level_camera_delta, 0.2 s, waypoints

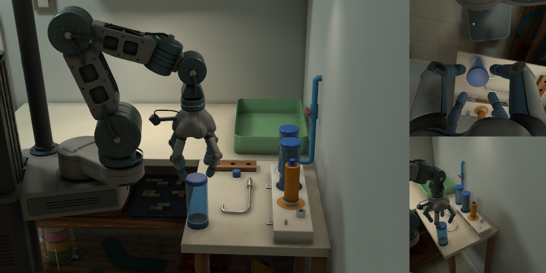R -41 636 1277, 0 100 0, 64 0 77, 75, tips 0 -47 158, 47 0 157, 0 47 158, -47 0 158. Base. Camera 812, -1 40 92, 100 3 0

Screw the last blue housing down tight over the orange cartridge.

R501507500500500500501t500500500i500500500m500500500r500500500 B500500500
